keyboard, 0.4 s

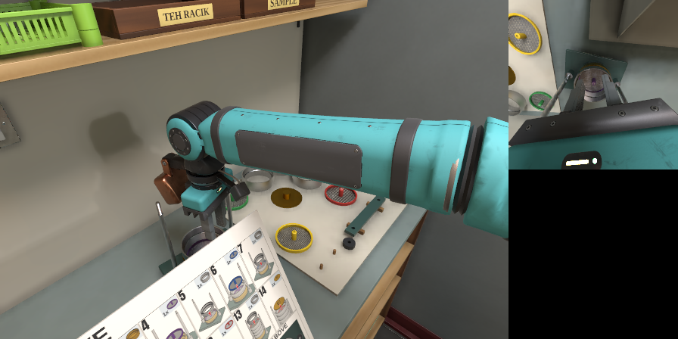R -95 441 442, 2 100 -1, -44 0 -90, 32. Base. Camera 1407, -2 56 83, 100 3 0

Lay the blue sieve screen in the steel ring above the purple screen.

> d63 r19 w21 q22 l2
